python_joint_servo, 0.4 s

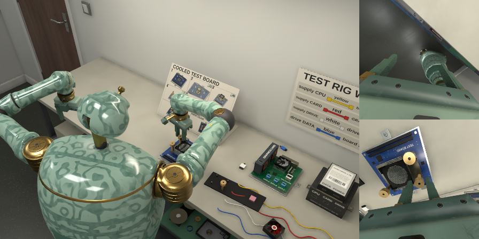R joints 107 22 -113 82 127 -86 111, 548 -122 933, 0 0 -100, 51 86 0, 32. L joints 104 73 -80 121 146 -129 95, 396 340 1064, 0 0 -100, 0 -100 0, 110. Torso joints 308. Base. Camera -532 -437 1981, 73 22 -64, 27 -96 -2
right.servo_j([1.873, 0.390, -1.965, 1.427, 2.209, -1.500, 1.942])
right.gripper.move(0.032)
left.servo_j([1.816, 1.272, -1.391, 2.104, 2.550, -2.250, 1.658])
left.gripper.move(0.110)
torso.move(0.308)
base.move(0.000, 0.000, 0.000)

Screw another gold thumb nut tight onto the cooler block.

right.servo_j([1.763, 0.419, -1.792, 1.422, 2.142, -1.648, 1.102])
